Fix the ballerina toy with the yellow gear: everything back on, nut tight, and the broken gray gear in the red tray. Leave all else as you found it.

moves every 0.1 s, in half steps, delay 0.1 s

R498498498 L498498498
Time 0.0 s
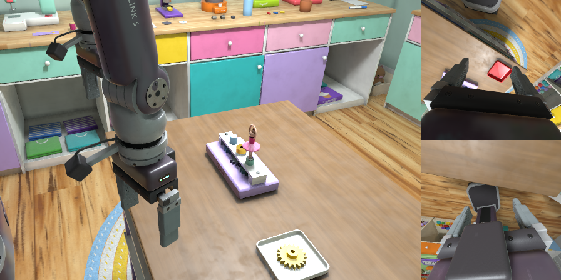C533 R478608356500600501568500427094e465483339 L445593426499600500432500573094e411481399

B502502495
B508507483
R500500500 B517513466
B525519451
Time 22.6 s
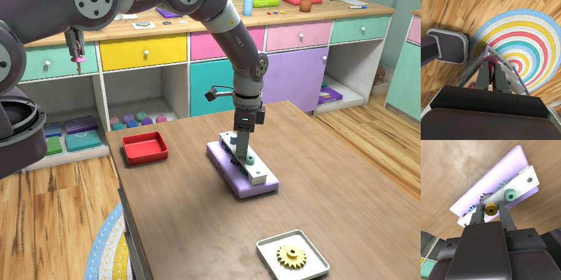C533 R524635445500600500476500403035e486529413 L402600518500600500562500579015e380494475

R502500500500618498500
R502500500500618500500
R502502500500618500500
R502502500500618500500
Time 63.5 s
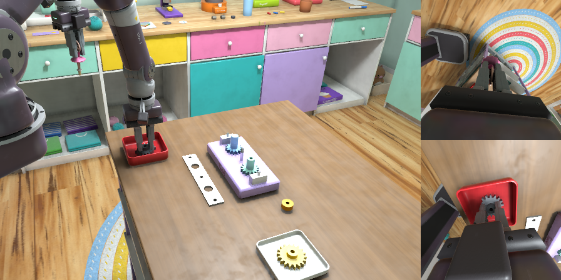C533 R458646464500600500594500535021e449527433 L402600518500600500562500579015e380494475

hold
R502504500500500500518
hold
hold
hold
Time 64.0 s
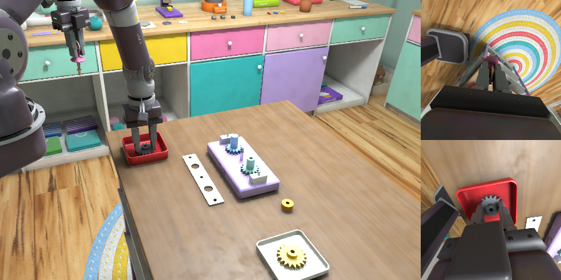C533 R458647464500600500594500535039e449527433 L402600518500600500562500579015e380494475

R502492500
R502478498
R502456498
R502430500
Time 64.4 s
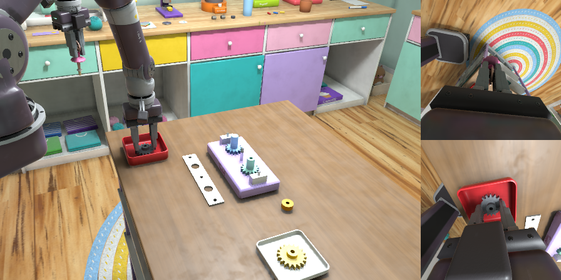C533 R458643464500600500594500535039e448522432 L402600518500600500562500579015e380494475

R509416492
R521412480
R538432461498500500512
R557460441
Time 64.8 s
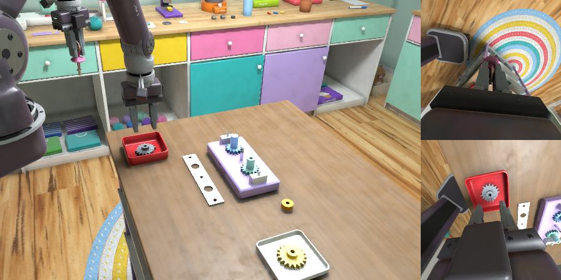C533 R460627462500600501594499535039e448510427 L402600518500600500562500579015e380494475

R569482429
R574494426
R576500424
R576502424
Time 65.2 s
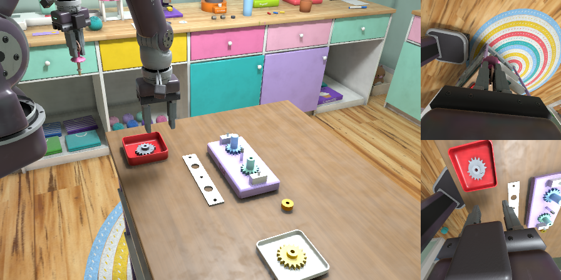C533 R474621448500600500594500535051e457503418 L402600518500600500562500579015e380494475

R575504422
R575502422
R575500422500500500500
R577502421
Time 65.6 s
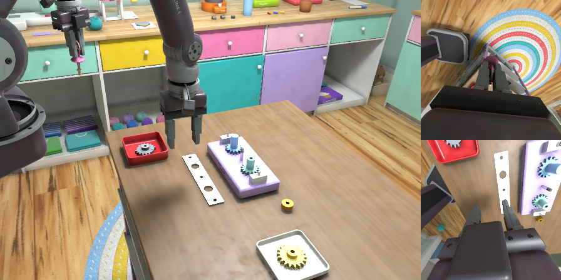C533 R489621431500600500594500535051e468502408 L402600518500600500562500579015e380494475

R577502421
R578502423
R576502424
R577502421
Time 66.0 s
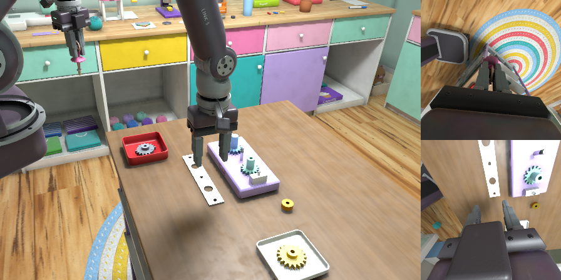C533 R507621411499600501593500536051e480503393 L402600518500600500562500579015e379494475

R578502423
R580500423
R577502421
R578502423
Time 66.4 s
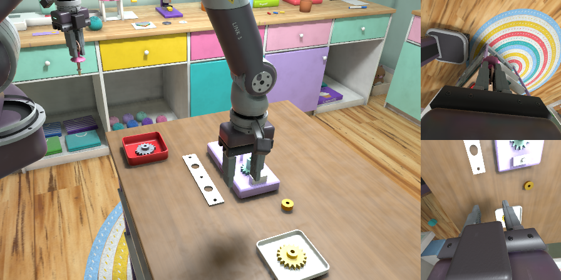C533 R521621396499600501594500535051e487505384 L402600518500600500562500579015e379494475

R578504423
R576508424
R566522436
R550546452
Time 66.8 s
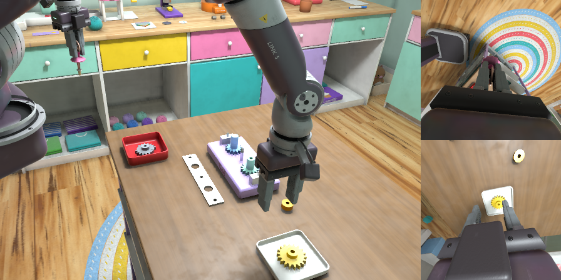C533 R537622380499600500593500535051e494511373 L402600518500600500562500579015e379494475

R532556472
R516548489
R508530497
R504514499
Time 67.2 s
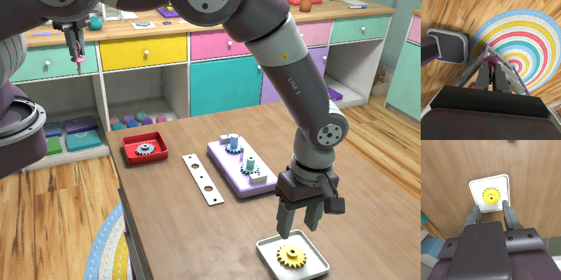C533 R544632373499600500593501536051e499522370 L402600518500600500562500579015e379494475

hold
hold
R502502500
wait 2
R504518499500500500486
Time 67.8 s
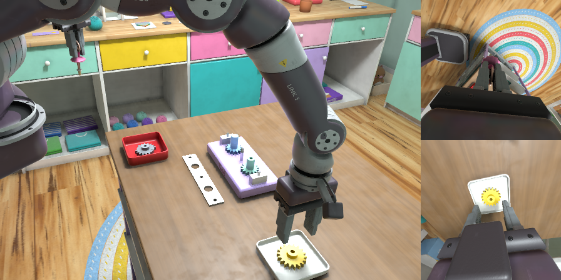C533 R544633373500600500594500535051e499523369 L402600518500600500562500579015e379494475

R504534497
R504546497
R506552497
R504548499
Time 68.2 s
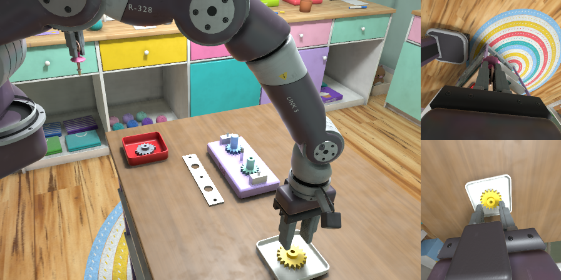C533 R544639372500600500594500535037e500528369 L402600518500600500562500579015e379494475

R504538499
R502520500
R502508500
R502502502
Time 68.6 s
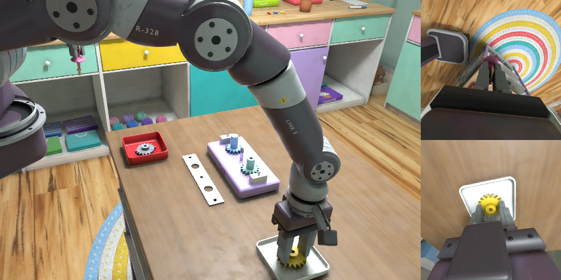C533 R544647372500600500594500535037e501535369 L402600518500600500562500579015e379494475

hold
hold
R504502499500500500464
hold
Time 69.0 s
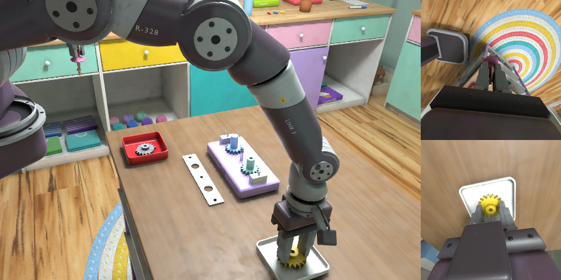C533 R544647372500600500594500535037e501535369 L402600518500600500562500579015e379494475

hold
hold
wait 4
R502504502500500502500
hold
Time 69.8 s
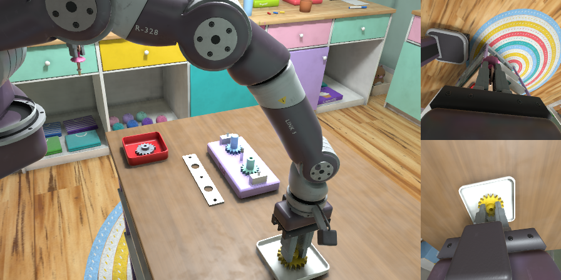C533 R544647372500600500594500535021e501535369 L402600518500600500562500579015e379494475

hold
R502490500
R502474500
R502446500
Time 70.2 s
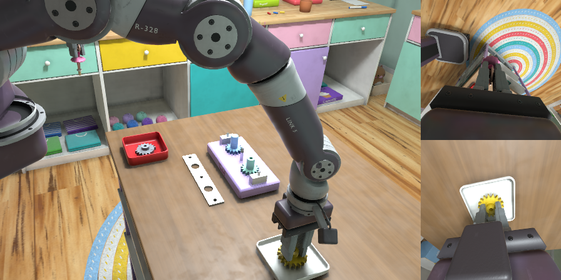C533 R544645372500600500594500535021e501534369 L402600518500600500562500579015e379494475

R500422502
R499408508
R496412521500498502500
R490432546500496502500
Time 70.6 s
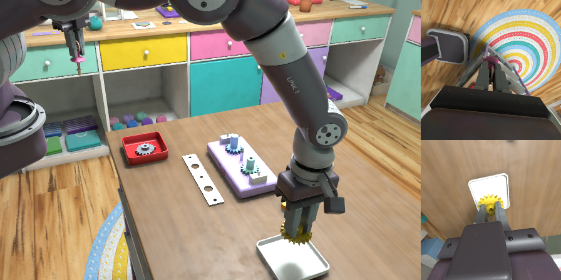C533 R544628373501600500593499536021e498520369 L402600518500600500562500579015e379494475

R482458570500496502500
R479482587500494502500
R477498598500494502500
R475504602500494502500
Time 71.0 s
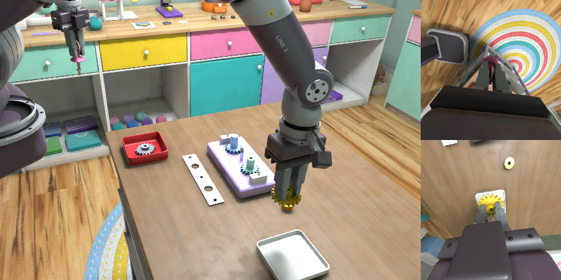C533 R540619389500600500592500539021e494511377 L402600518500600500562500579015e379494475

R475504600500494500500
R475504600502494500500
R475506600502494502500
R475506600502494502500
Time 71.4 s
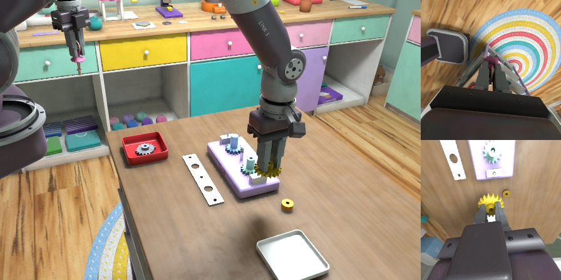C533 R534620411500600500590500543021e490512391 L402600518500600500562500579015e379494475

R477506602502492500500
R475504602500492500500
R477506598500494500500
R480514585502496500500
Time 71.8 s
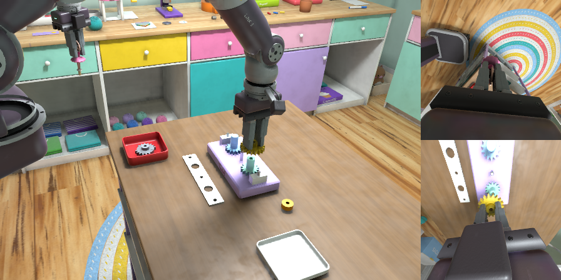C533 R527621436500600499588500548021e485517406 L402600518500600500562500579015e379494475

R486522568502496502500
R493528540
R499530514
R503518504
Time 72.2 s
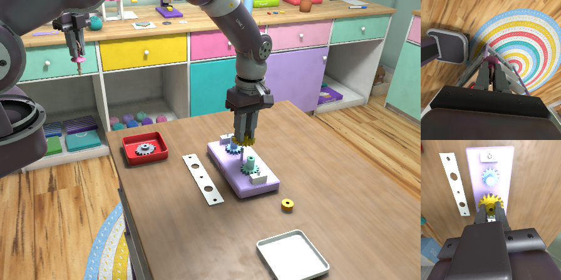C533 R525626445500600500587501550021e484524412 L402600518500600500562500579015e380494475

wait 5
R502502500
hold
hold
hold
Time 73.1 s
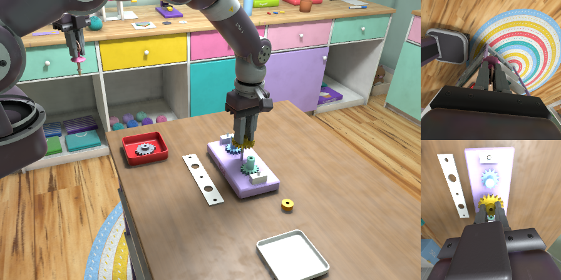C533 R525627445500600500587500550021e484525412 L402600518500600500562500579015e379494475

R502508500
R502514500
R504516499
R504516499
R502516500
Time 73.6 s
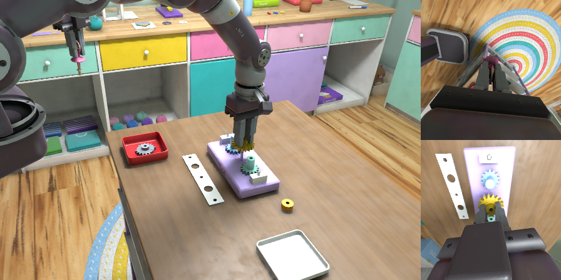C533 R525629445500600500587500550021e484526412 L402600518500600500562500579015e379494475

R502514500
hold
hold
hold
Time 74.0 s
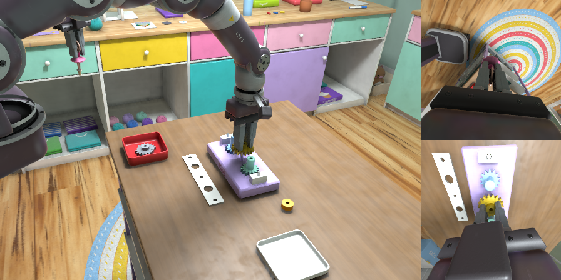C533 R525632445500600500587500550021e485528412 L402600518500600500562500579015e379494475

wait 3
R502500502
hold
hold
R504506499
R504512499
R502514502
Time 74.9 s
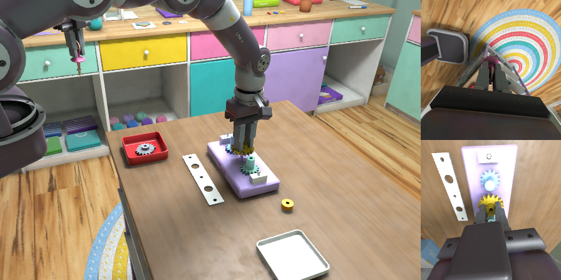C533 R525632445500600500587500550021e485529412 L402600518500600500562500579015e380494475

R502512502
R504510501
R504506501
hold
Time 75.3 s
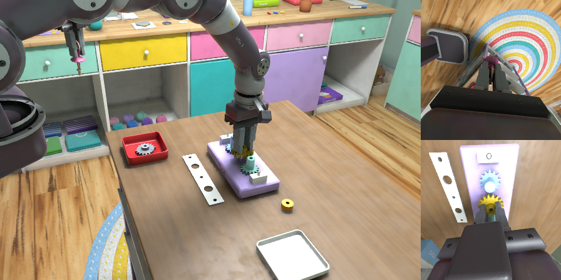C533 R524634445499600500587501550021e485531412 L402600518500600500562500579015e380494475

hold
R502510502
R504518501
R504522501
R504520501
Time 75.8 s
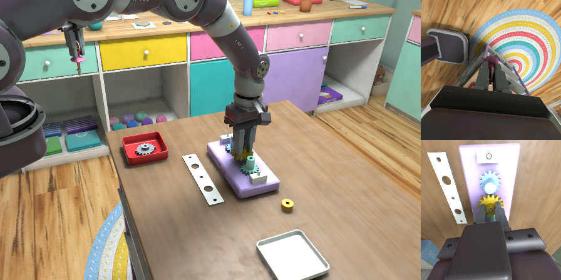C533 R524636445500600500587500550021e485532412 L402600518500600500562500579015e379494475

R504512501
hold
hold
R504508501
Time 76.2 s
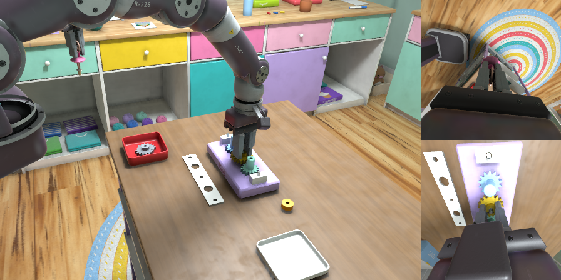C533 R524638445500600500587500550021e485534413 L402600518500600500562500579015e379494475

R504512501
R504510501
hold
hold
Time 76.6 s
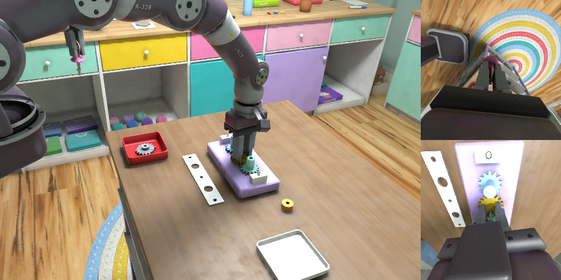C533 R524640445499600500587501550021e485535413 L402600518500600500562500579015e379494475

R504502501500500498515
hold
hold
hold
R500498500
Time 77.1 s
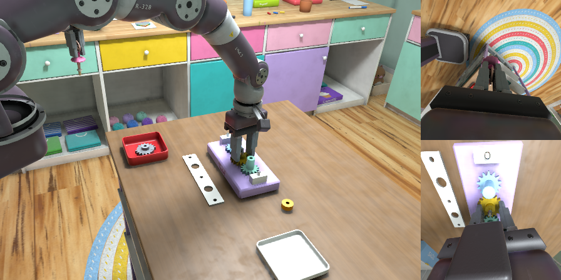C533 R525640445500600500587500550036e485535413 L402600518500600500562500579015e380494475

R502488500
R502476500
R500456498
R498440498500500502518
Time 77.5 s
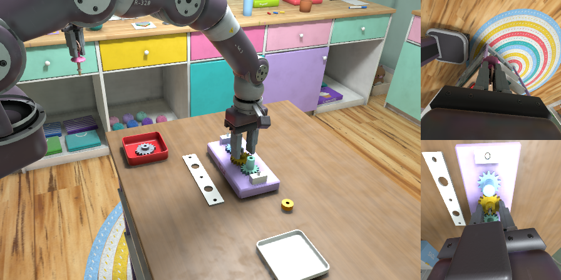C533 R525637445501600500587500550036e485533413 L402600518500600500562500579015e380494475

R483446493500504502500
R463464484500506500500
R439482476500510500500
R421498469498514502500
